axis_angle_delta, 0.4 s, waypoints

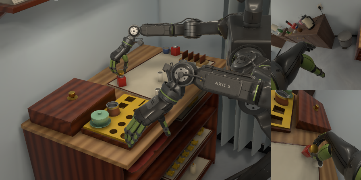R 622 -337 892, 1 0 -100, 79 61 1, 29, tips 15 22 124, 24 67 126, 7 66 125, -10 43 56, -22 42 51. L 341 489 1097, 0 0 -100, -92 -38 0, 96, tips 15 12 123, 21 -106 124, 4 -106 125, -13 -107 122, -28 -104 102. Base. Camera 185 1368 1750, 18 -86 -49, -98 -18 -6

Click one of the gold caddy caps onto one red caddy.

right position: -0.1 -0.1 0.0; gripper: 1.5; thumb: 0.2 2.3 -0.6; index: -0.2 -1.2 -0.3; middle: 0.0 -0.9 -0.3; ring: 0.0 0.0 0.0; little: 0.0 0.0 0.0
left position: 0.0 0.0 0.0
base: 0.0 0.0 0.0
